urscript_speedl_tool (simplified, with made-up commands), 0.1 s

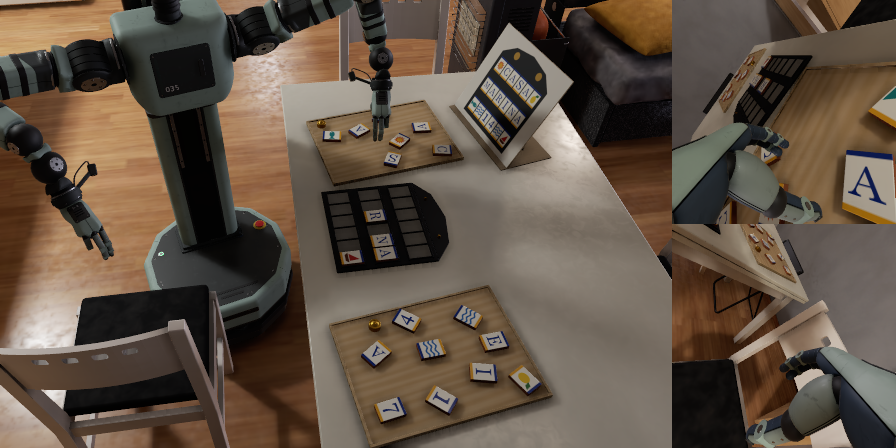R -536 1039 912, 0 100 0, 68 0 -73, 66, tips 13 0 105, 20 79 105, 5 79 105, -8 34 56. L 124 1117 1438, -1 100 0, -5 -1 100, 67, tips 12 1 105, 20 -79 106, 5 -79 105, -8 -34 55. Base. Camera 1170, 0 73 69, 100 0 0

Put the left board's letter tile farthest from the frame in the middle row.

right: speedl(in_tool([0.004, 0.000, -0.002, 0.00, 0.00, 0.00]), a=5)
right: rq_move(44)
right: set_thumb([0.000, 0.000, 0.000])
right: set_index([0.000, 0.000, 0.000])
right: set_middle([0.000, 0.000, 0.000])
right: set_ring([0.000, 0.000, 0.000])
left: speedl(in_tool([-0.022, 0.234, 0.007, 0.00, -0.01, 0.80]), a=5)
left: rq_move(44)
left: set_thumb([0.000, 0.000, 0.000])
left: set_index([0.000, 0.000, 0.000])
left: set_middle([0.000, 0.000, 0.000])
left: set_ring([0.000, 0.000, 0.000])
set_base([0.000, 0.000, 0.00])
